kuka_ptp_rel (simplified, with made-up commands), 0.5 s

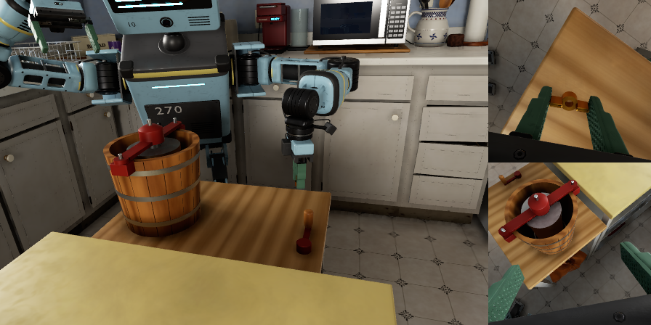R joints 144 54 -47 119 -77 102 30, 439 -220 414, 55 33 -77, 63 -77 11, 110. L joints 127 56 -93 100 -90 87 132, 544 320 55, 0 -1 -100, 100 -4 0, 41. Torso joints 243. Base. Camera 1367 116 477, -91 7 -40, 10 99 -5

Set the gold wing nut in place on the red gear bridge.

R: PTP_REL {A1 0.39, A2 -0.23, A3 0.06, A4 -0.28, A5 0.11, A6 0.27, A7 0.06}
L: PTP_REL {A1 7.77, A2 -7.99, A3 2.86, A4 5.48, A5 7.35, A6 6.73, A7 8.45}
L: GRIP(30.7)
SET_torso({t1 -2.0})
